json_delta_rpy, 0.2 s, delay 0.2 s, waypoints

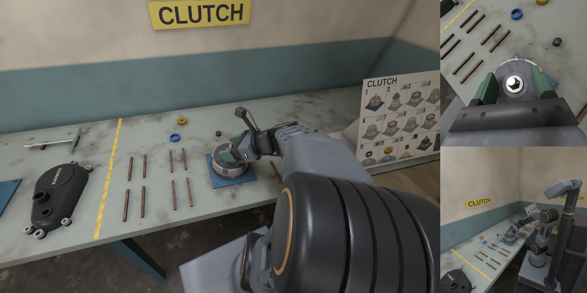R 375 -54 93, 62 51 -60, 62 -78 -1, 62. Base. Head -23 46. Camera 14 135 521, 64 -28 -72, -39 -92 0

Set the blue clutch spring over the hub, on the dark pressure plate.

{"arm": {"position": {"x": 11.4, "y": 6.6, "z": 19.6}, "rotation": {"roll": -0.6, "pitch": -0.2, "yaw": 0.0}}, "head": {"pan": 0.3, "tilt": 0.0}}
